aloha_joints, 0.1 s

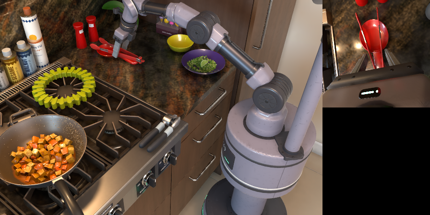R joints 41 54 42 -20 75 -24, 566 -465 951, 28 -21 -94, -62 -79 0, 60. Torso joints 20. Camera 555 896 1809, -10 -74 -67, -99 13 0
[0.722, 0.947, 0.732, -0.341, 1.305, -0.427, 0.54, 0.020]

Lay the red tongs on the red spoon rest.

[0.722, 0.946, 0.733, -0.341, 1.305, -0.426, 0.54, 0.020]
